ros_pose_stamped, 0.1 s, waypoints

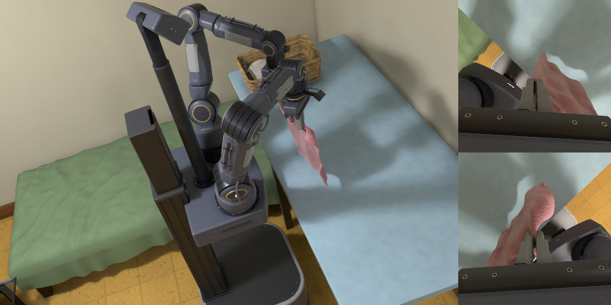R 340 -103 1096, 0 -2 -100, -67 -74 2, 5. L 339 81 1095, -1 2 -100, 66 -75 -2, 3. Base. Camera 13 -1293 2201, 4 73 -68, 94 -26 -22
right_pose: {position: {x: 0.3402, y: -0.1033, z: 1.0959}, orientation: {x: 0.933, y: -0.360, z: 0.004, w: 0.010}}
right_gripper: {position: 0.0049}
left_pose: {position: {x: 0.3395, y: 0.0809, z: 1.0951}, orientation: {x: -0.935, y: -0.355, z: 0.002, w: 0.010}}
left_gripper: {position: 0.0033}
base: {forward: 0.0000, left: 0.0000, turn_left: 0.000}

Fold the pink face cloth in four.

right_pose: {position: {x: 0.3397, y: -0.1018, z: 1.0966}, orientation: {x: 0.934, y: -0.357, z: 0.004, w: 0.009}}
right_gripper: {position: 0.0046}
left_pose: {position: {x: 0.3389, y: 0.0825, z: 1.0951}, orientation: {x: -0.935, y: -0.354, z: -0.001, w: 0.012}}
left_gripper: {position: 0.0029}
base: {forward: 0.0002, left: 0.0181, turn_left: 0.000}
